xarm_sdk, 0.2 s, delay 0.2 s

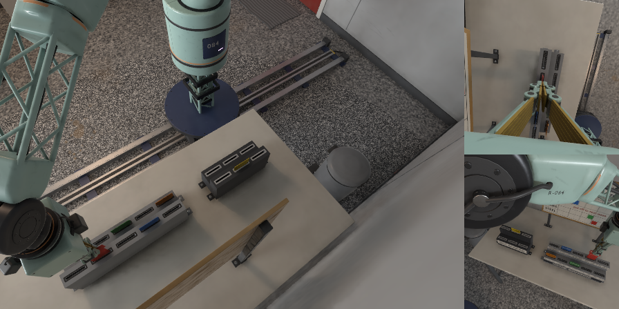R 703 -784 202, 0 0 -100, -100 0 0, 0. Base. Camera 972 -589 971, -33 31 -89, 59 80 6
arm.set_servo_cartesian([702.9, -783.7, 202.1, 179.8, 0.1, -90.2])
arm.set_gripper_position(0)
base.move(0.0, 0.0, 0.0)

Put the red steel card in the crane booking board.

arm.set_servo_cartesian([702.8, -783.6, 163.7, 179.9, 0.0, -90.2])
base.move(0.0, 0.1, 0.0)
